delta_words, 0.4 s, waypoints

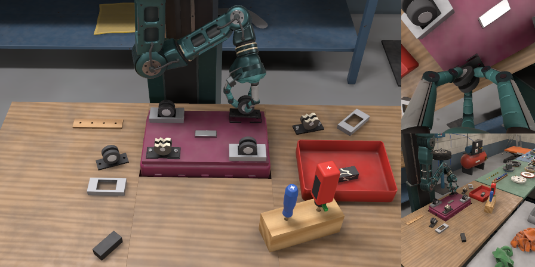R 116 990 1083, -5 99 -13, -44 10 89, 28, tips 0 -21 152, 18 10 151, -22 13 151. Base. Camera 1096, -1 72 70, 100 1 0

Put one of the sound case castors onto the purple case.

R down 2 away 1 tipaway 0 close 15t499526485i478485487m528477480 B500500500
